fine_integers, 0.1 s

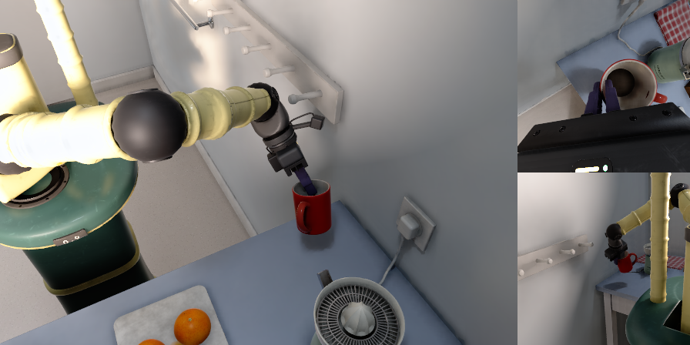R 294 528 151, 48 29 -83, 86 -34 38, 8. Camera 813 167 831, -64 30 -71, 45 89 -3
29436,52754,15109,23612,17693,9002,792

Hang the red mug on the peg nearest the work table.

27307,51573,16428,21754,18976,9485,16
